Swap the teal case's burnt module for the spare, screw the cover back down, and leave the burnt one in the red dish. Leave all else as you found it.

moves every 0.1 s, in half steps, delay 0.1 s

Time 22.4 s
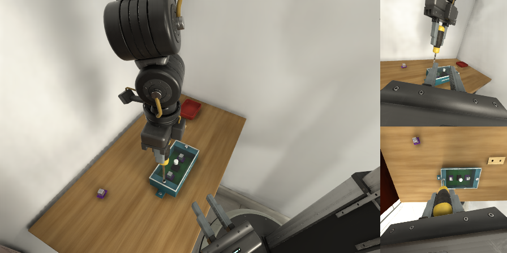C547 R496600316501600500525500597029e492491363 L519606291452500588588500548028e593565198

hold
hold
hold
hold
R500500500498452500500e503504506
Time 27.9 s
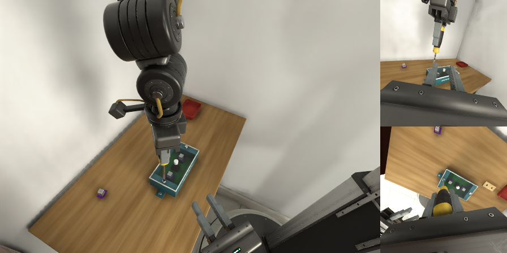C547 R496600315500600500463500593029e494495365 L519606291452500588588500548028e593565198

R502500498500382500500
R502500498500382500500
R502500498500378500500e497490490
R502500500500382500500e500498498
R502500500500382500500e502506502
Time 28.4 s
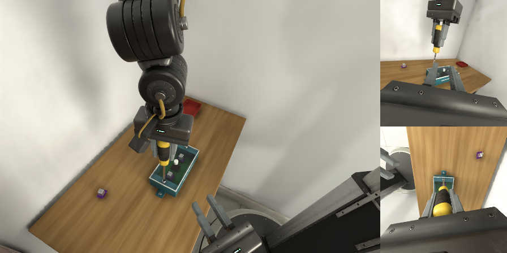C547 R497600315500600500400500507029e492491362 L519606291452500588588500548028e593565198

R502500500500380500500e502506502
R502500502500380500500e501500504
R502500502500380500500
R502500502500390500500
R502500500502430500500
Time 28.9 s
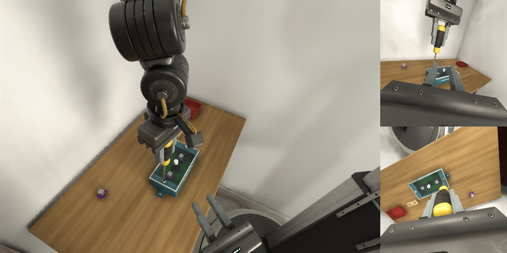C547 R498600315500600499449499414029e492490362 L519606291452500588588500548028e593565198

R500500500502474500500
R500500500
hold
R500500500500502500500
R500492500500518500500
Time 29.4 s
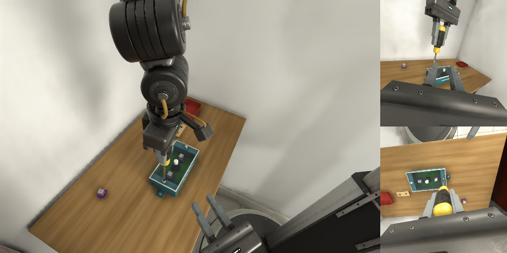C547 R498600315500600500468500405029e492489360 L519606291452500588588500548028e593565198

R500484500500542500500
R500488498500576500500
R500496498498604500500
R498500500498616500500
R496500501500618500500
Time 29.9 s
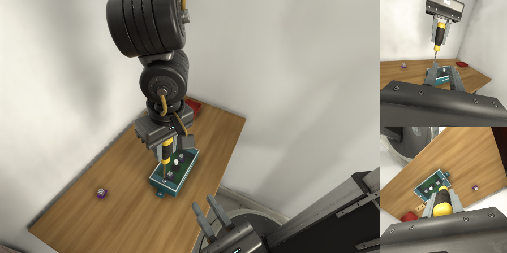C547 R497598315500600500417500444029e492490363 L519606291452500588588500548028e593565198

R498500498500618500500
R498500500500620500500e506514511
R498498500500620500500
R498498500500620500500
R498500502500618500500
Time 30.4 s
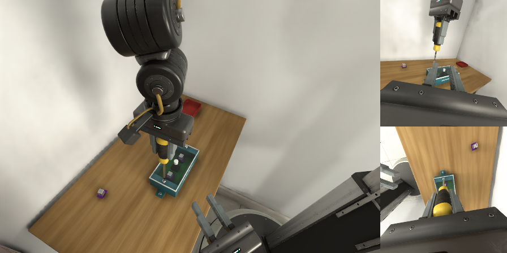C547 R497598315500600500413500549029e494496366 L519606291452500588588500548028e593565198

R498500502500620500500
R500500502500620500500
R500500502500618500500
R500500502500618500500e507514509
R501500504500620500500
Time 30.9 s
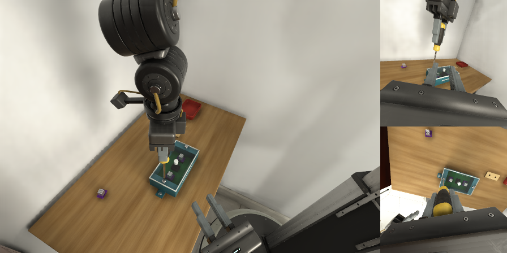C547 R496598315500600500507500600029e497502370 L519606291452500588588500548028e593565198

R502498502500618500500
R504500501500620500500e500500502
R502500502500620500500
R502498500500618500500e498496498
R504500499500620500500e498496498
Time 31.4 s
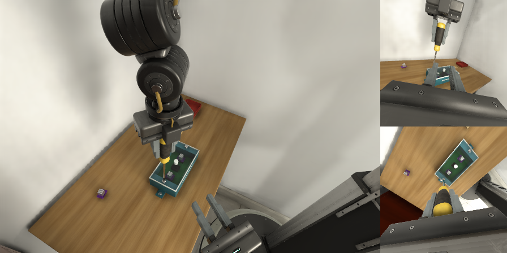C547 R497598316500600500593500538029e499504371 L519606291452500588588500548028e593565198

R502500500500616500500
R502508500500602498500
R502514500500570500500
R500512500500496500500
R498504500500422500500e491482495
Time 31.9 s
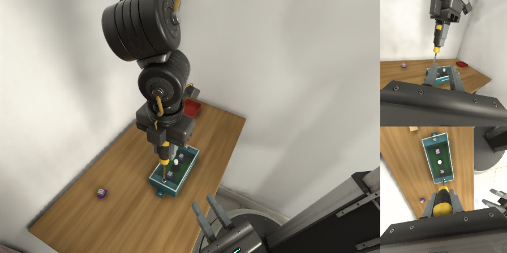C547 R497600316500600500591500458029e500507371 L519606291452500588588500548028e593565198

R498500500500388500500
R498500500500380500500
R498500500500380500500
R498500498500380500500
R500500498500378500500
